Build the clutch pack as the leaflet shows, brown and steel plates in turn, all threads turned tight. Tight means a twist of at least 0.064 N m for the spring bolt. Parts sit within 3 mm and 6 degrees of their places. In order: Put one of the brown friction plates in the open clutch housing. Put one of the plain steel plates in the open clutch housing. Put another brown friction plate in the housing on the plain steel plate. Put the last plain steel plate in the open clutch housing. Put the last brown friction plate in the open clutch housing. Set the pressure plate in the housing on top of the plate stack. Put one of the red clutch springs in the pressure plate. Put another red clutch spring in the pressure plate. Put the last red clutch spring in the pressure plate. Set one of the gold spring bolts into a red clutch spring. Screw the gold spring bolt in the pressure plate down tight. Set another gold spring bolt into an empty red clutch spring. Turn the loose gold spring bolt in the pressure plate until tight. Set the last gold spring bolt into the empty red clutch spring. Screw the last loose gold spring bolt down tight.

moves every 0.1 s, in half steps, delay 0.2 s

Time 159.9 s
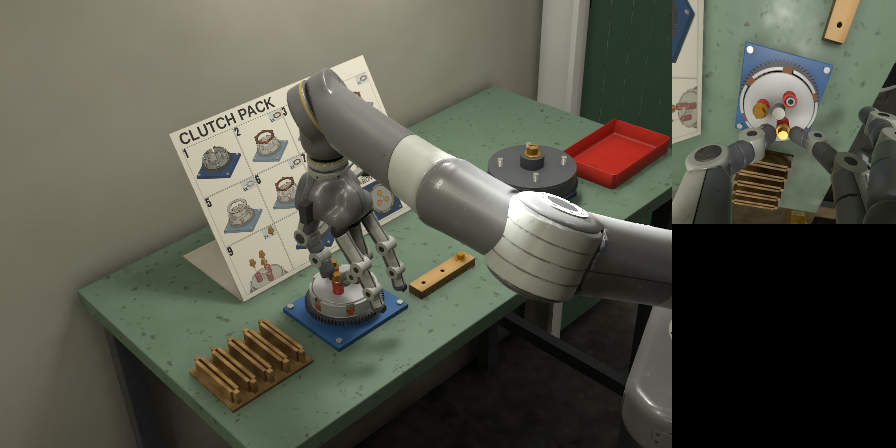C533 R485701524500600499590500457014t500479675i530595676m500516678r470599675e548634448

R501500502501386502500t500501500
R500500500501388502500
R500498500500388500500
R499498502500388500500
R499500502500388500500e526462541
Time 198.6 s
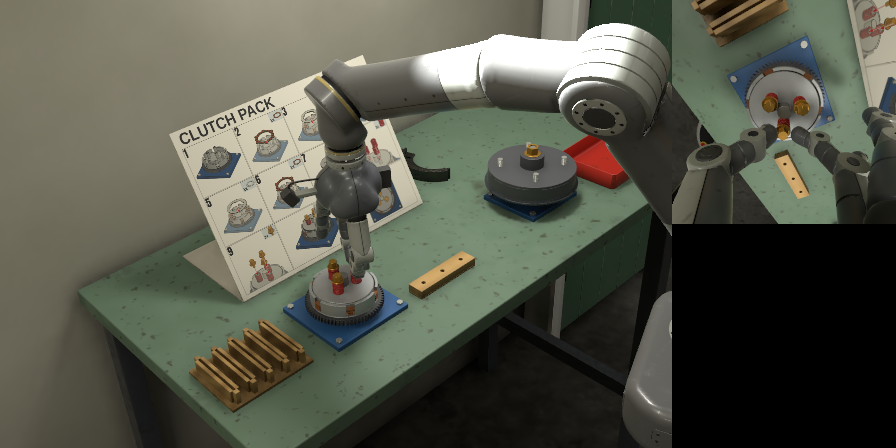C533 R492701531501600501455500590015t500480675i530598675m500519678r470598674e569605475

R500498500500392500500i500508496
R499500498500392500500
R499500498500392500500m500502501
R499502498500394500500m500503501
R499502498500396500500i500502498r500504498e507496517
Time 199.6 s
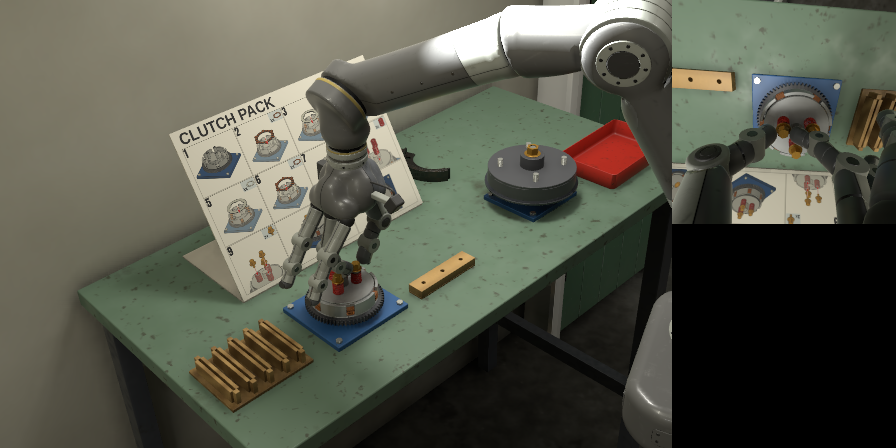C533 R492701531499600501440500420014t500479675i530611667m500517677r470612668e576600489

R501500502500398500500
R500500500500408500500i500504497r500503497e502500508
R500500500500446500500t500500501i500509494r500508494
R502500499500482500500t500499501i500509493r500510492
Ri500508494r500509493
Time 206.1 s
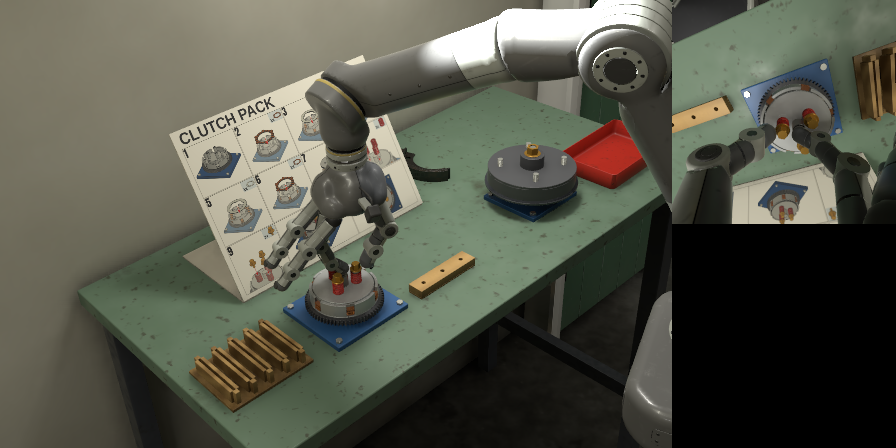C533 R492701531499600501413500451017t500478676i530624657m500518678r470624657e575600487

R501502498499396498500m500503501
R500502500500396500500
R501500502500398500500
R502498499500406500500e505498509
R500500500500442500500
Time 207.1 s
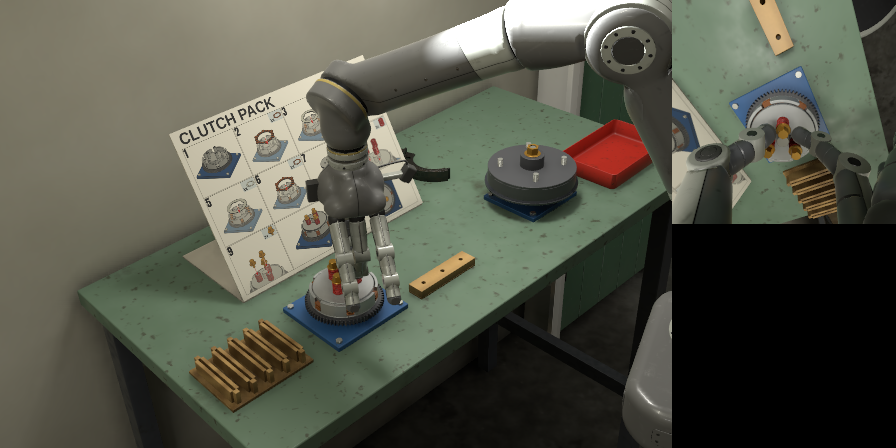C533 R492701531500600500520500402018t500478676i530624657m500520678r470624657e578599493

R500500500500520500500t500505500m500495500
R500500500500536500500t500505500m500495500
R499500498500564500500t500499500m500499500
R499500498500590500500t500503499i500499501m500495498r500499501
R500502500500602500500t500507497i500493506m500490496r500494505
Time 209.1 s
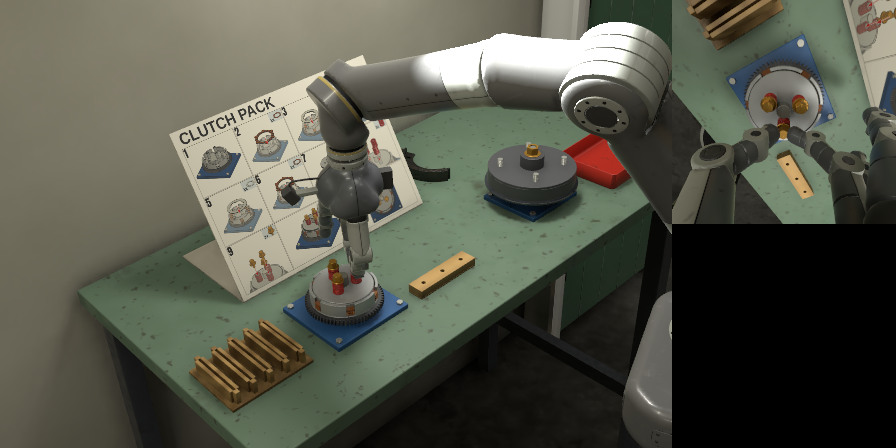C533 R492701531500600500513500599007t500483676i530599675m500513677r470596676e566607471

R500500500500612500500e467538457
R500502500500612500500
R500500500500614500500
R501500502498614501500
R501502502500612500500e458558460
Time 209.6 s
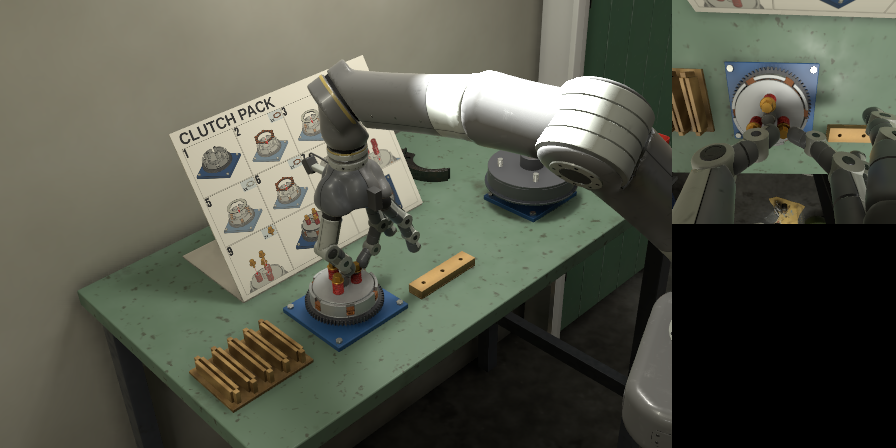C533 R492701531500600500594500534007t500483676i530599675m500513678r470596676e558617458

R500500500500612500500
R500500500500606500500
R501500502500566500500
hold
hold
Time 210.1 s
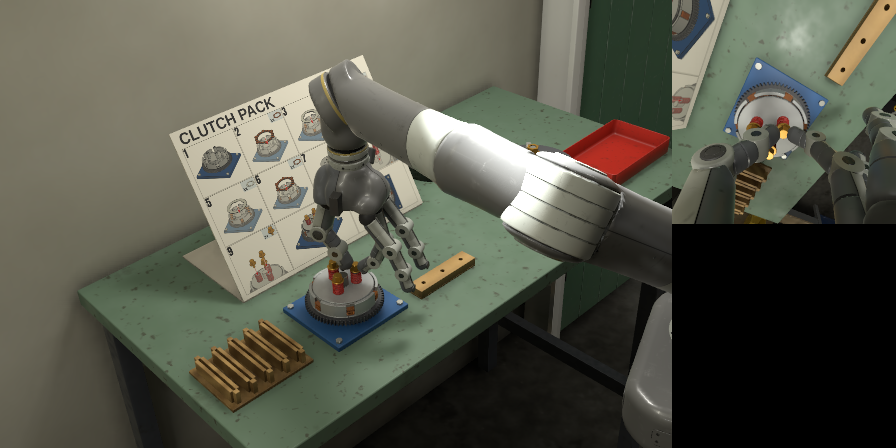C533 R492701530500600500589500454007t500483676i530599675m500514678r470596676e549632449

hold
hold
R501500502500496500500t500508497i500499500m500490496
R501500502500490500500t500503499m500497499
R501500502500480500500t500499500i500501500m500501500
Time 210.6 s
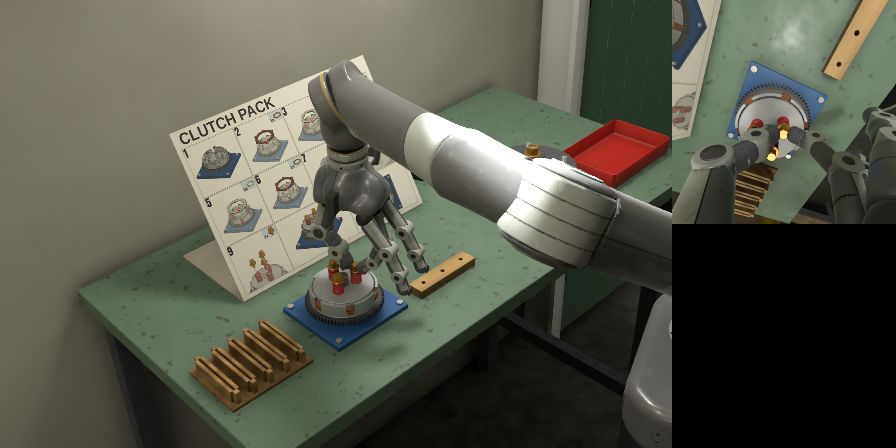C533 R492701531500600500589500455007t500483676i530598675m500514678r470596676e549632450

R502500501500464500500t500498500i500501500m500502500
R502500501500432500500t500496500m500503500
R500500500501402502500
R500500500498388501500
R500500500500386500500i500501499m500502500r500502499e534450540
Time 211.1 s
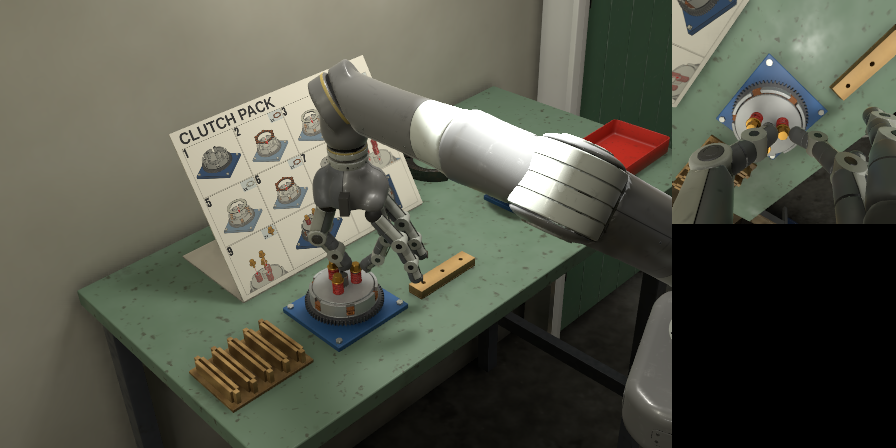C533 R492701531500600500600500505014t500480676i530599675m500517678r470596676e554623454

R499498502501388502500i500509494r500511495
R499500498500388500500i500514491r500515492
R499500498500386500500i500512493r500512493
R498500501500386500500
R498498501500388500500i500506496r500508495
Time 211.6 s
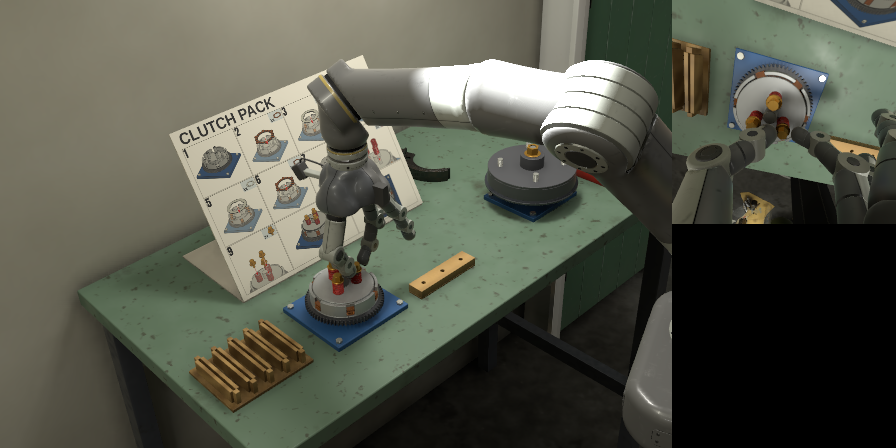C533 R492701531501600500542500591016t500479676i530611668m500519678r470609669e564610467

R498498501500388500500i500508494m500501500r500510493e522478535
R500498500500388500500i500509493r500509493
R499500498500388500500i500507494r500506495
R500500500500388500500i500504496r500505496
R500500500498392501500i500502498r500505496e514490527
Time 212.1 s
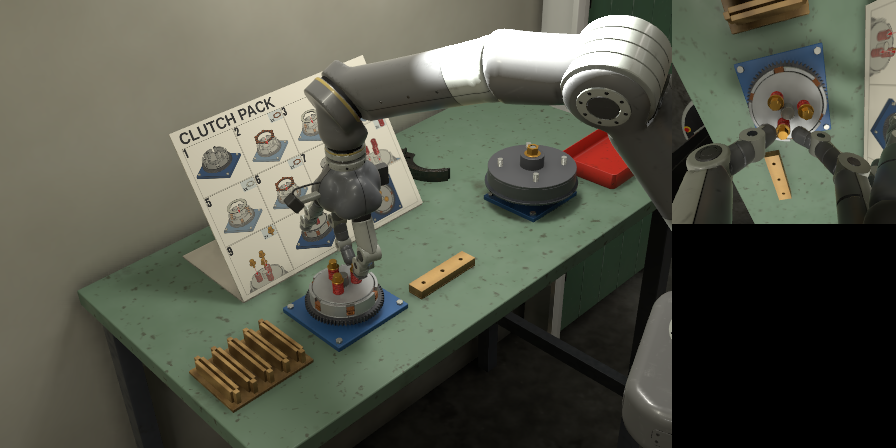C533 R492701531501600501431500572017t500479676i530622660m500520678r470621661e570603478

R499500498498394501500i500505496
R496502495500392500500i500503497
R497502497500394500500i500503497m500504502
R500502500500396500500i500501499
R502500499500398500500
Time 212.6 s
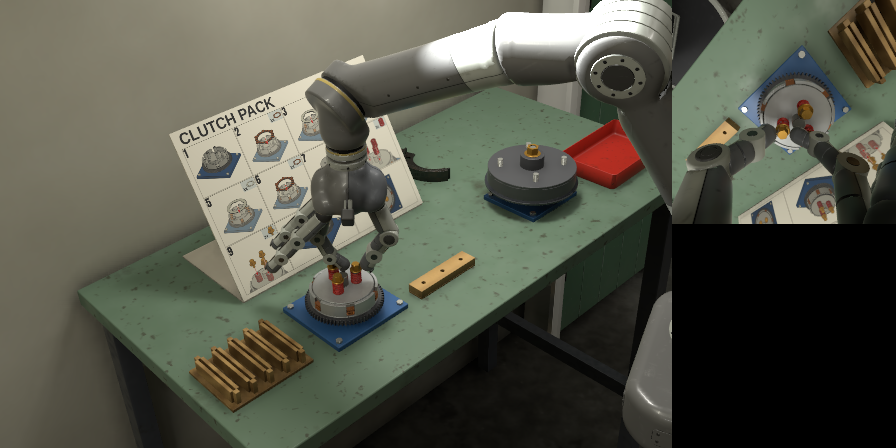C533 R492701531500600500401500488017t500479676i530624658m500519678r470624657e574601485

R502500499500398500500e506496513
R500502494499396498500m500501500
R500502494499396498500
R502502499500398500500m500504501
R502502501500398500500
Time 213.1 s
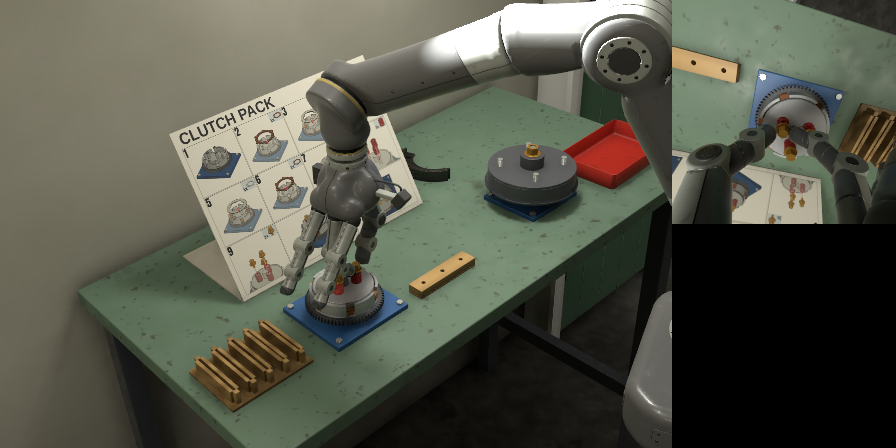C533 R492701530500600500465500406017t500479676i530625657m500519678r470625657e576599490

R502500499500404500500m500501500
R500500500500442500500
R500500500500480500500
hold
hold
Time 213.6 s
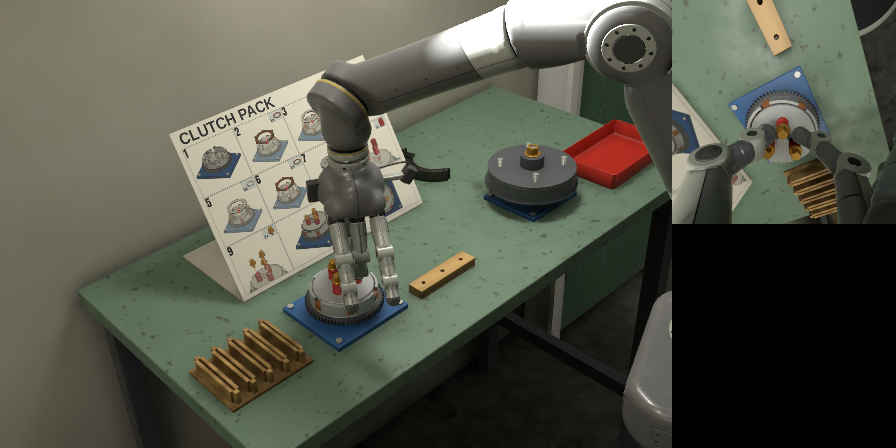C533 R492701530499600500520500402018t500479676i530625657m500520678r470625657e578599494

R500500500500506500500t500504500m500496500
R500500500500510500500t500505500m500495500
R500500500500522500500m500495500
R500500500500536500500t500499500m500495500
R500500500500564500500t500499500m500495500e493504483
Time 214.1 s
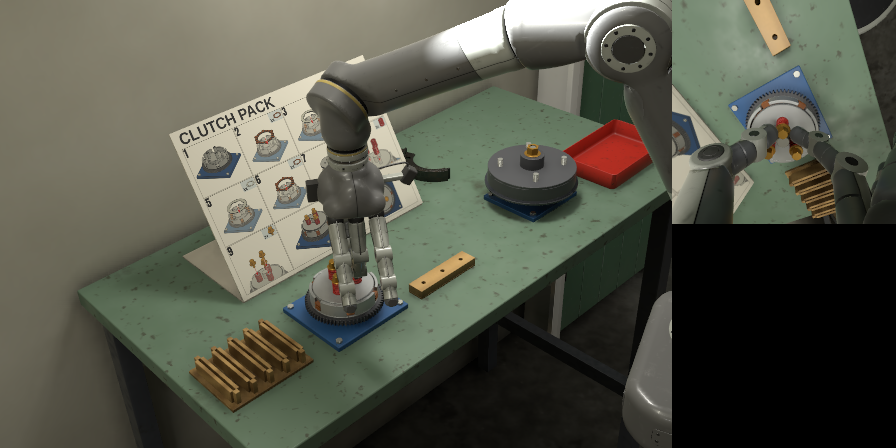C533 R492701531500600500511500401011t500481676i530625657m500516678r470625657e578599493

R500500500500590500500t500503499m500497499
R498500501500602500500t500508497i500495504m500492496r500496503
R499500502500604500500t500512496i500493506m500488494r500493506
R500500500500602500500i500492506m500487494r500493506
R500500500500602500500i500492506r500492506
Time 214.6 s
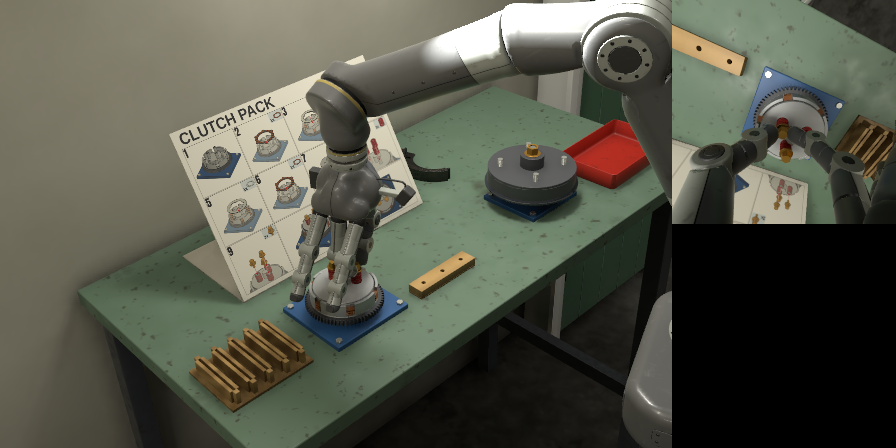C533 R492701531500600500435500424008t500482676i530621660m500514678r470621660e576600489

R498500501500602500500i500492506r500492506e487506477
R498500501500604500500i500492505r500492506
R500500500500604500500i500492505r500492505
R500500500500606500500i500492505r500492505
R500500500500606500500i500492505r500494504e484510471
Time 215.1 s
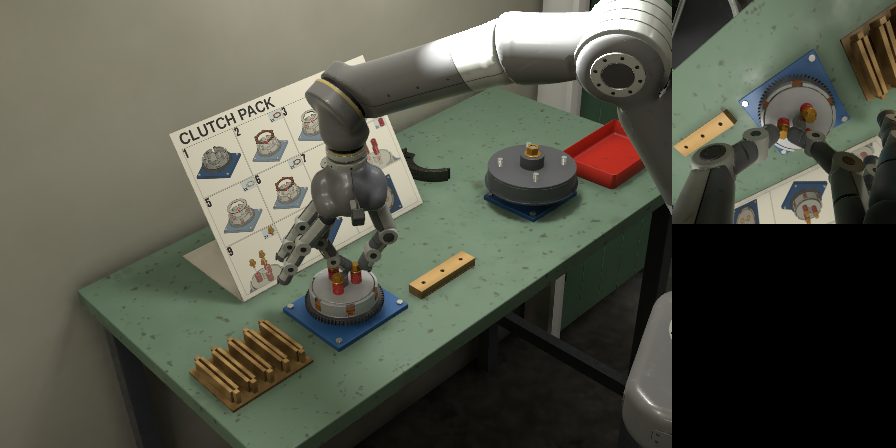C533 R492701531500600500401500513007t500483676i530608669m500513677r470609669e573601484

R500500500500608500500i500492505r500493504
R500500500500608500500i500493504r500496502
R501500502500610500500
R501500502500612500500r500498501e478520465
R500500500500612500500
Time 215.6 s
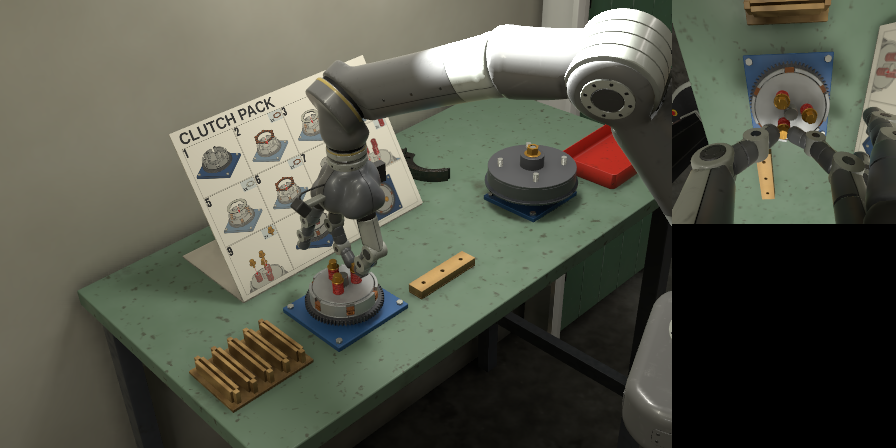C533 R492701531500600500460500592007t500483676i530598675m500513677r470600674e569604476

R500500500500612500500
R501500502500614500500e469530457
R500500500500614500500
R500500500500612500500
R502500501500612500500
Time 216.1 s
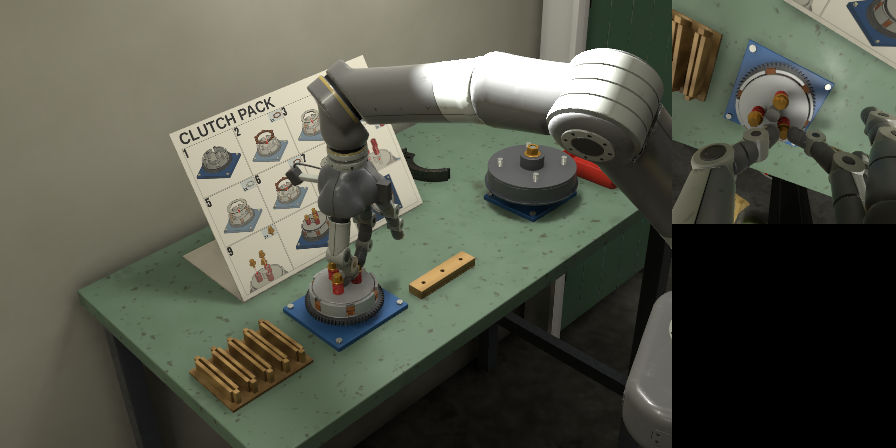C533 R492701531500600500563500578007t500483676i530597676m500514677r470599675e562612464

R502500499500614500500e461554455
R502500499500614500500
R500500500500612500500
R500500500498604501500
R500500500498564501500
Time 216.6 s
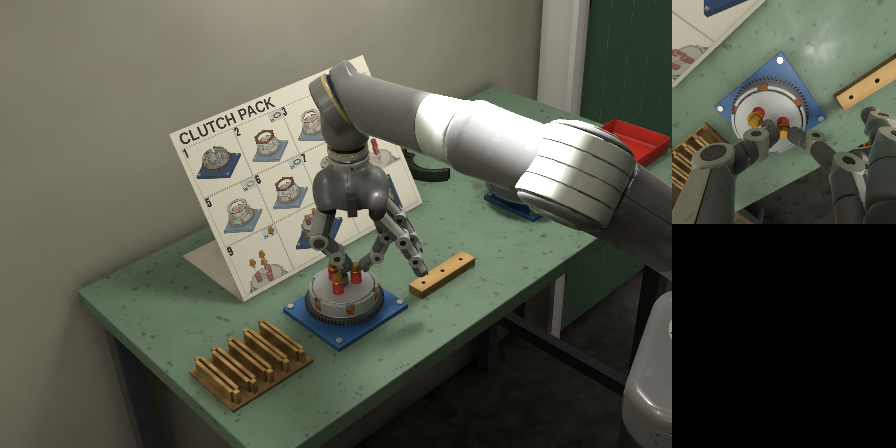C533 R492701531500600500598500481007t500483676i530597676m500514677r470599675e552626452

R500500500500522500500
hold
hold
R500500500500494500500t500507497m500490496r500499500
R500500500500490500500t500502499m500497499
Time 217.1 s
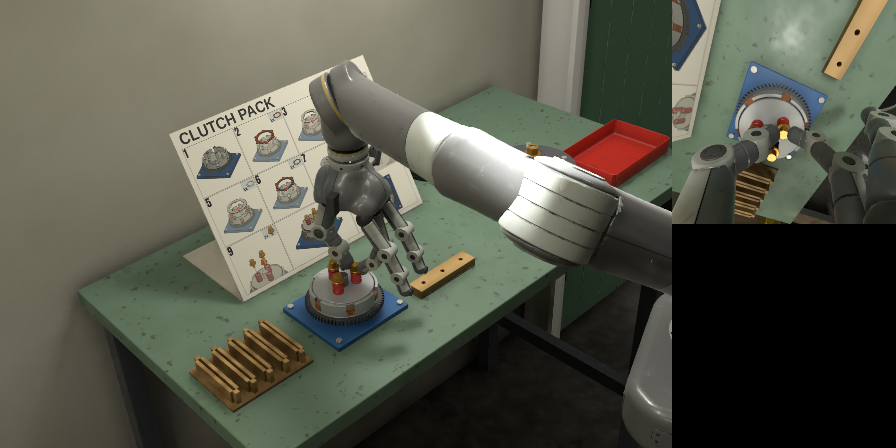C533 R492701531500600500588500453007t500483676i530597676m500514677r470599675e549631450

R500500500500480500500t500499500m500501500r500501500
R502500501500464500500t500498500m500502500r500501500
R502500501500430500500t500497500m500503500
R501500502500402500500t500497500
R501500502500390500500t500497500m500502500
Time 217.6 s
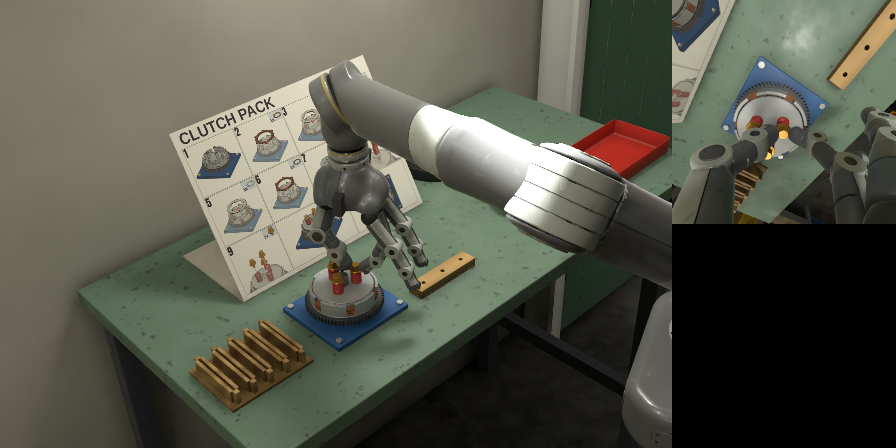C533 R493701531500600500599500485011t500481676i530597676m500516678r470599675e553625453

R500500500500386500500
R500498500500386500500e533456543
R498500499500386500500
R498500499500388500500
R498500499500388500500
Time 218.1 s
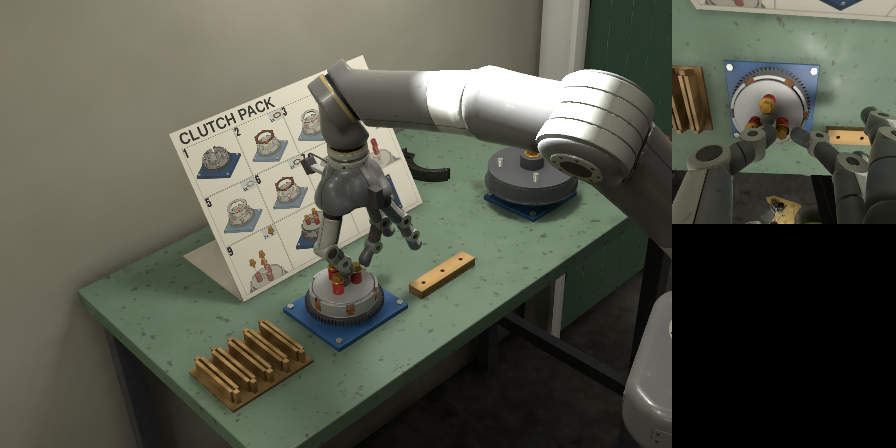C533 R492702531501600500551500586015t500480675i530597676m500518678r470599675e562612465

R498500501500386500500i500508496m500501500r500507496
R500498500500386500500i500516491r500514491e523478537
R500498500498388501500i500520487r500515491
R500500500498388501500i500516488m500501500r500514490
R498500501500390500500i500512490r500512490
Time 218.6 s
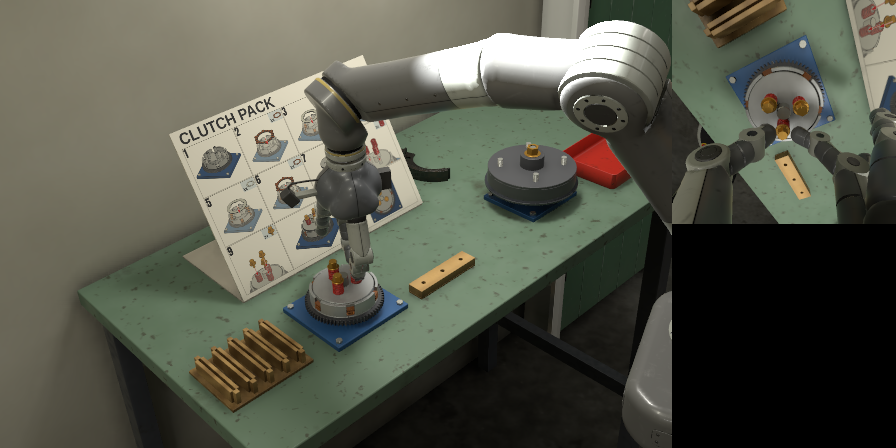C533 R492701531501600500458500591017t500479676i530611668m500519678r470611668e569604476

R500500500500392500500r500509492
R499498498500392500500i500504496r500506495e514490521
R498502494500392500500
R499504496500394500500i500501499m500505502
R500502500500396500500m500504502
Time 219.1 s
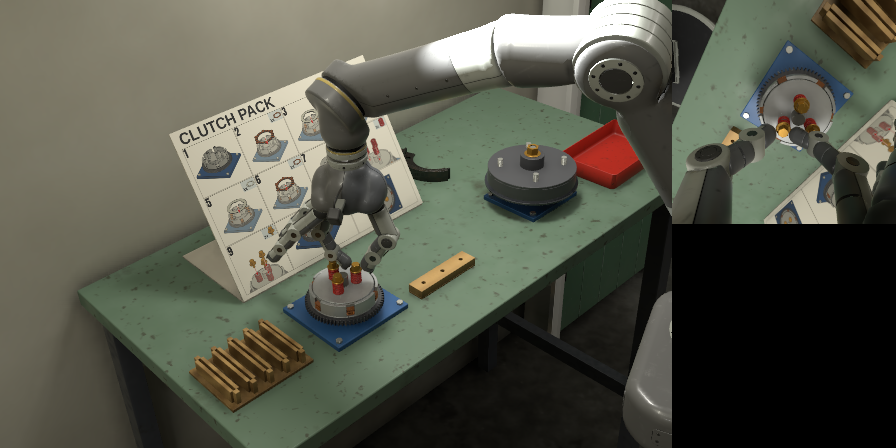C533 R492701531500600501400500509015t500479676i530623658m500517677r470624657e574601484

R500500500500398500500i500501500m500501500
R502500499500398500500e506498515
R502502493499396498500
R500502494499396498500m500503501
R499502498499396498500m500504502
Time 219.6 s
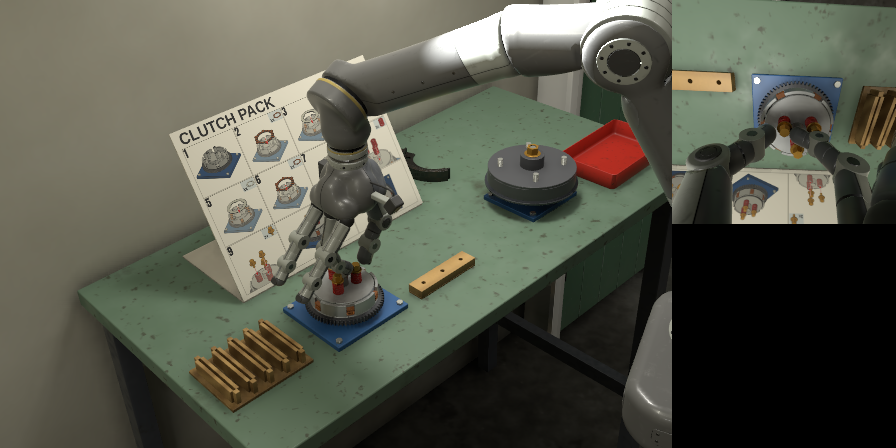C533 R492701531499600501438500421015t500479676i530625657m500517677r470624657e576600489

R501502502500398500500m500502501
R502500499500406500500
R502500499500442500500m500499500r500501500
R500500500500480500500
hold
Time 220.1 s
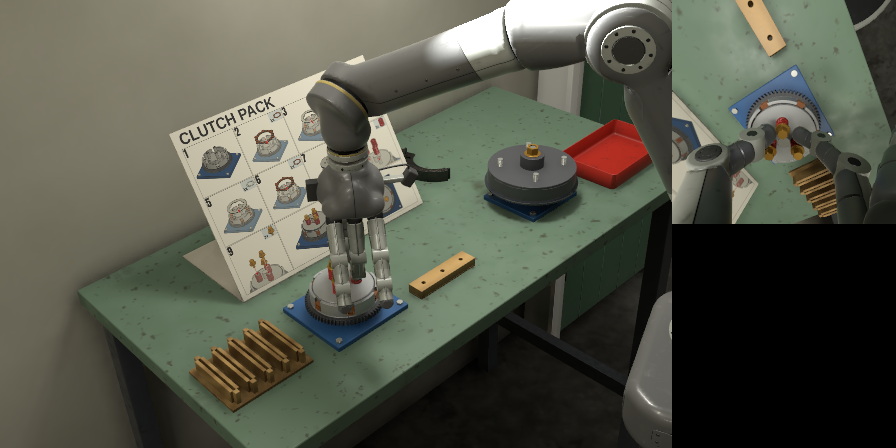C533 R492701530500600500518500402018t500479676i530625657m500520678r470625657e578599494

hold
R500500500500504500500t500504500m500496500
R500500500500510500500m500495500
R500500500500522500500t500504500m500495500
R500500500500536500500t500499500m500495500
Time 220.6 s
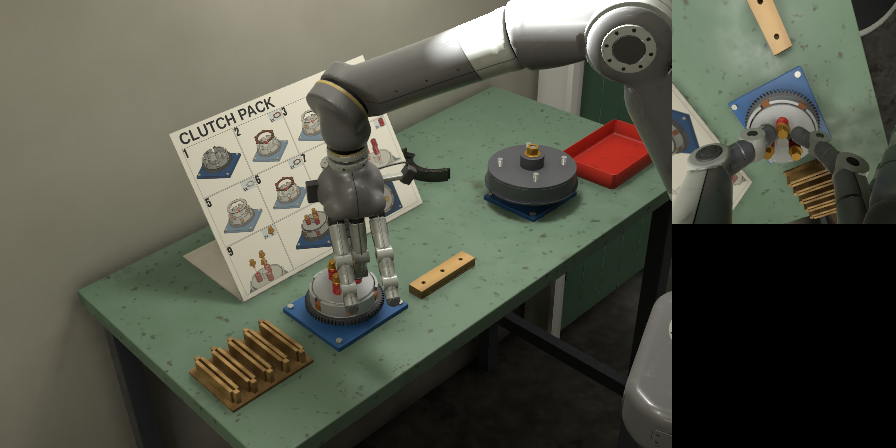C533 R492701531500600500514500401011t500481676i530625657m500516678r470624658e578599494

R500500500500564500500t500501500m500499500e493502483
R500500500500590500500t500510496i500498501m500487494r500499501
R498500501500602500500t500519492i500495504m500474486r500495504
R499500502500604500500t500525488i500493506m500465480r500492507
R500500500500604500500i500492506m500467481r500492506
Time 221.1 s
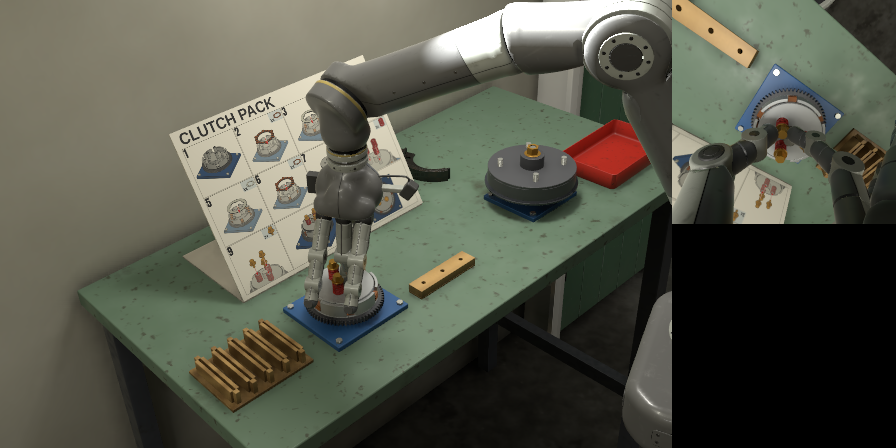C533 R492702531500600500443500418005t500483675i530621660m500511676r470620661e576600490

R500500500500602500500i500492506m500470484r500492506
R500500500500602500500i500492506r500492506e487506477
R500500500500604500500i500492505r500492505
R500500500500604500500i500492505r500493504
R500500500499606498500i500492505
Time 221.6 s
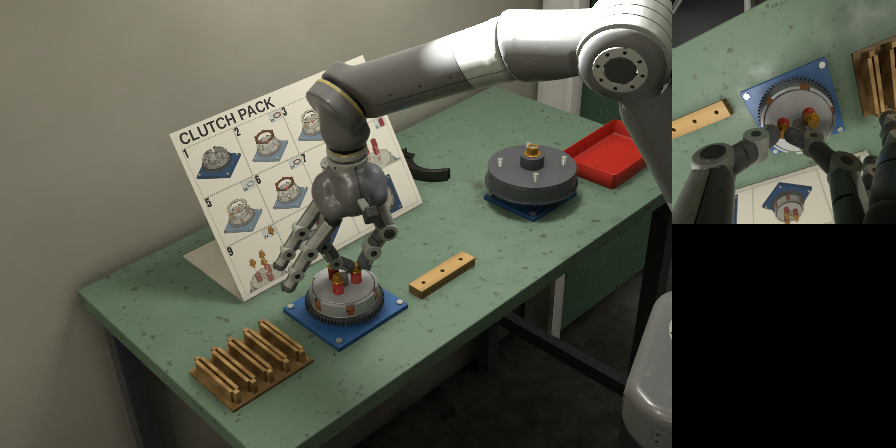C533 R492702531500600500400500493004t500483675i530610668m500510676r470609669e574601485

R500500500499608498500i500492505r500494503e482512472
R500500500500608500500i500493504r500493504
R500500500500608500500
R500500500500610500500r500495502
R500500500500612500500e477518463
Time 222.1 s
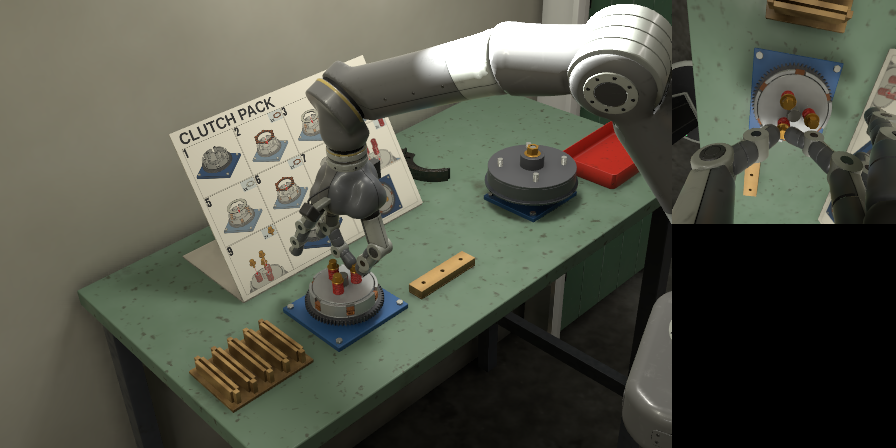C533 R492702531500600500442500582004t500483675i530599675m500510676r470600675e570604478

R500500500500614500500
R500500500500614500500i500499500r500498501
R500500500498612501500
R500500500498614501500e467536455
R500502500500614500500t500524488i500497501
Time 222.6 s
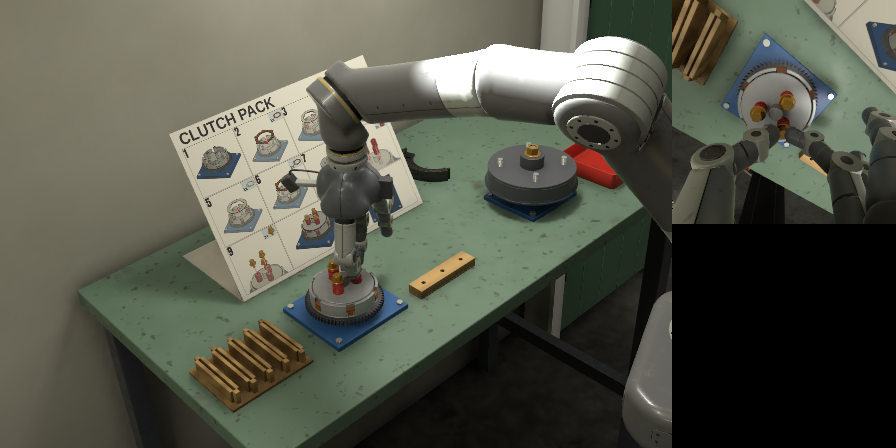C533 R492701531500600500555500584004t500483675i530597675m500511676r470595676e564609467

R500502500500614500500
R500502500500614500500
R500502500500606500500
R501502498500566500500
R500504494498522501500t500522489m500467481
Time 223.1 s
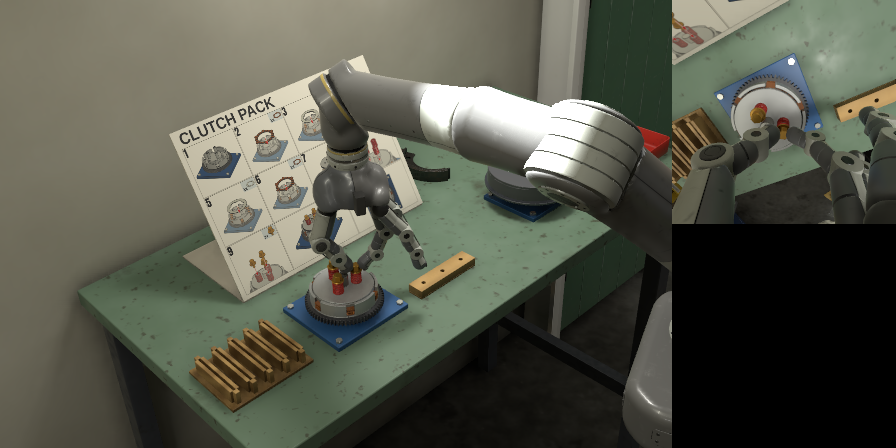C533 R492701532500600500600500503005t500484675i530595676m500513678r470595676e555622455

R500504494
hold
Rt500516493m500474487
Rt500505498m500491496
Rt500499500m500501500
Rt500498500m500502500
Rt500497500m500502500
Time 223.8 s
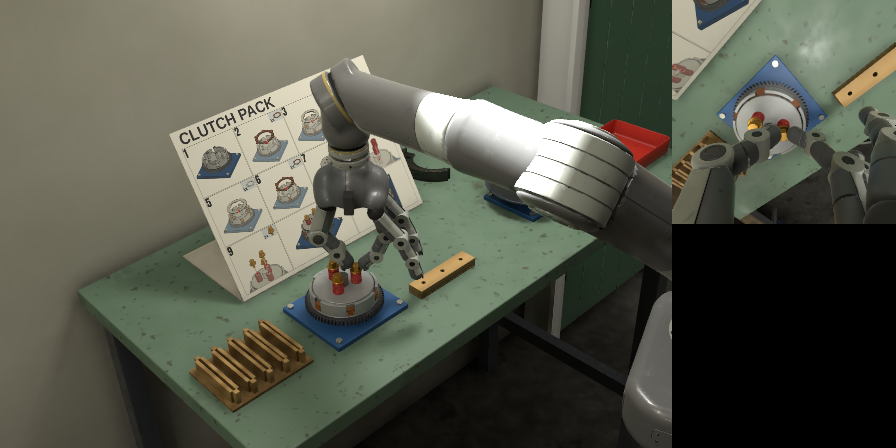C533 R492701532499600500600501493007t500484674i530595676m500515678r470595676e554623454

R501502496t500496500m500503500
hold
hold
Ri500512494m500502499r500512494
Ri500513493m500502500r500514493
Rt500499501i500511494r500511494
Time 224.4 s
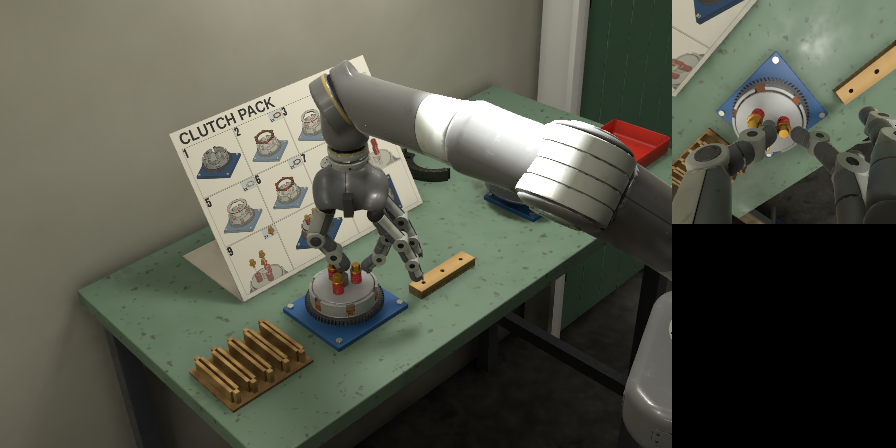C533 R492701531500600500600500493016t500480674i530595676m500519678r470595676e554623454

Rm500501500
hold
hold
R501484502t500489501i500508494m500508500r500508494
R501466502t500479501i500512491m500515500r500512491
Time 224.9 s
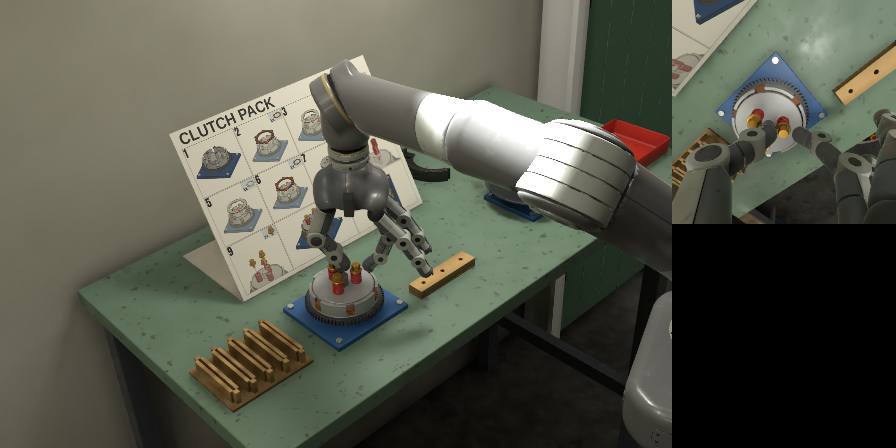C533 R492701531500600500600500494018t500479675i530608669m500520678r470608669e554623454

R504448499500492500500i500512491r500512491
R505436496500482500500t500490500i500508494r500509493
R512430497500472500500t500498500i500505496
R513428496499466498500i500504497r500503497
R513428496499464498500
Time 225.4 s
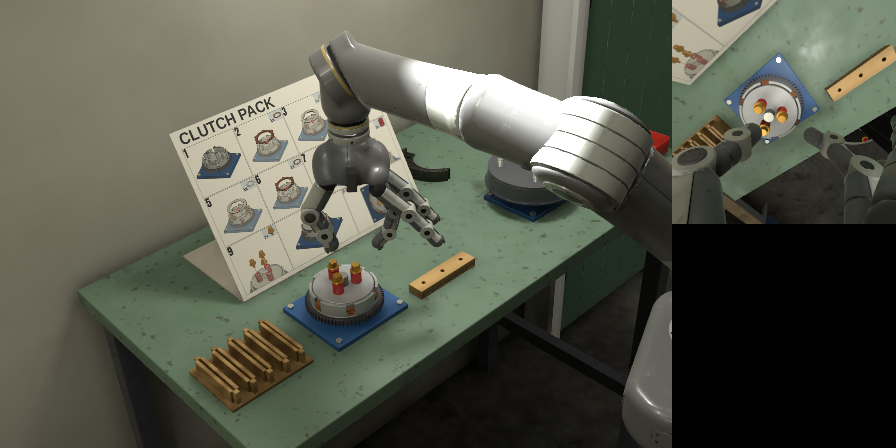C533 R494687530499600500600501506050t500461676i530622659m500535678r470623659e561615457

R513430496500466500500
R511440495500470500500
R507456496499478498500
R504478499499488498500
hold
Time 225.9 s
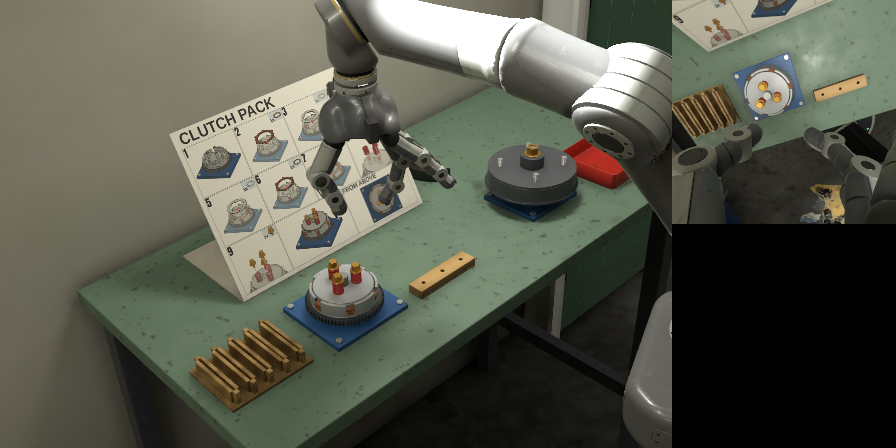C533 R497669529500600500593500536050t500462676i530625657m500535678r470624657e570606463

R500500500498500501500
hold
R500500500
hold
hold
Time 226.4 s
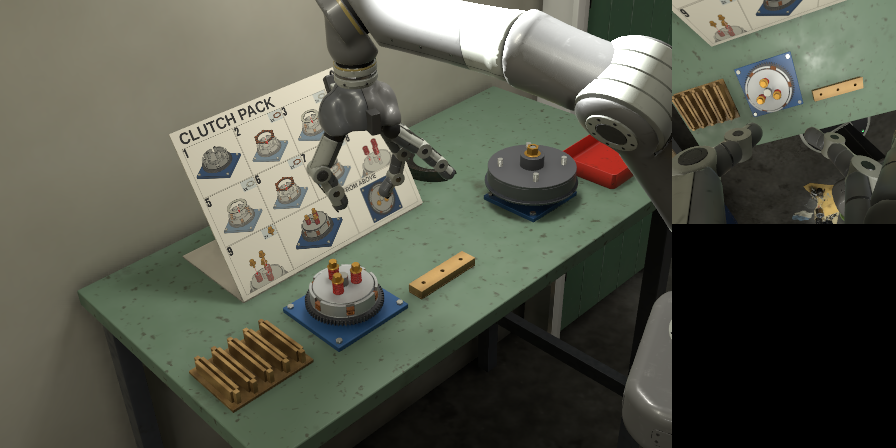C533 R497669529500600499593500536050t500462676i530625657m500535678r470624657e571606464

hold
hold
hold
hold
hold
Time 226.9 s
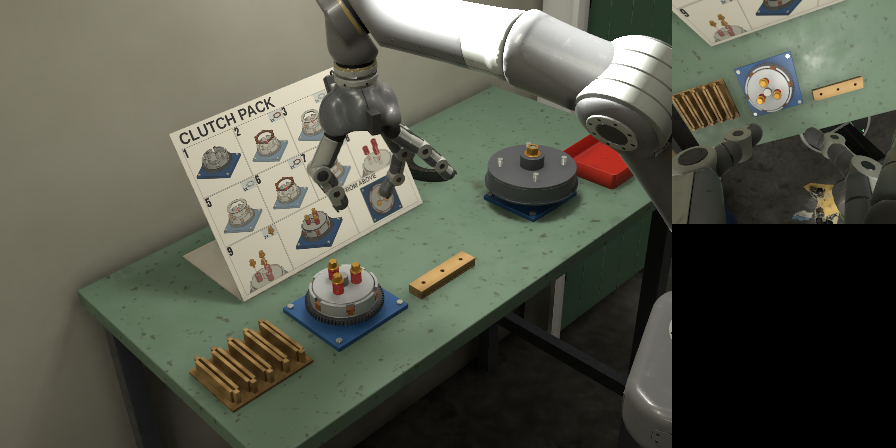C533 R497669529500600499593500536050t500462676i530625657m500535678r470624657e571606464

hold
hold
hold
hold
hold
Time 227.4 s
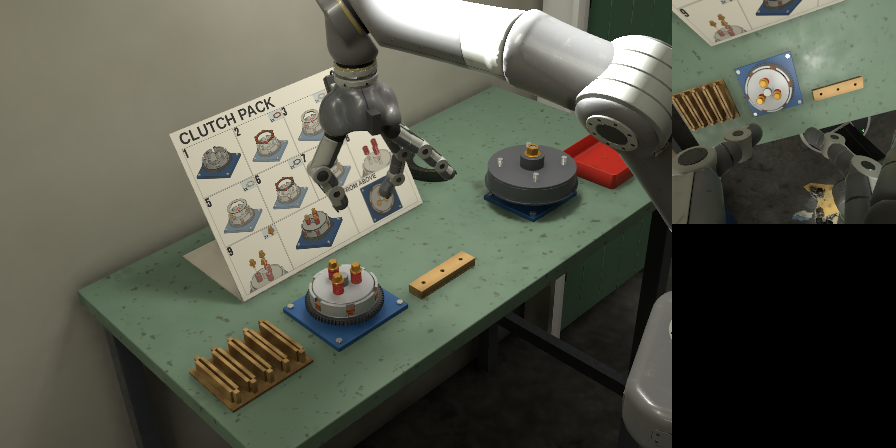C533 R497669529500600499593500536050t500462676i530625657m500535678r470624657e571606464

done
